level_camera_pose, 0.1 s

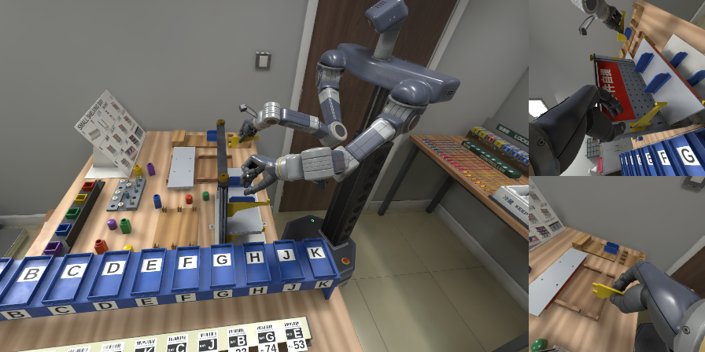R -49 581 1005, -42 91 -6, -16 -1 99, 0, tips 15 40 124, 20 53 126, 7 53 125, -10 40 61, -19 36 58. L -3 472 553, -64 75 -13, 28 7 -96, 16, tips 15 -31 124, 24 -62 125, 7 -63 125, -10 -40 65, -21 -39 60. Base. Camera 1610, 6 61 79, 100 -10 0
R488645501458591494484499599000t500500500i500500500m500500500r500500500l500500500 L499618388436575487528507404016t500500500i500500500m500500500r500500500l500500500 B500500500

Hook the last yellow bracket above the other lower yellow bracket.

R490640489457590495484499599000t504526488i499485493m498488494
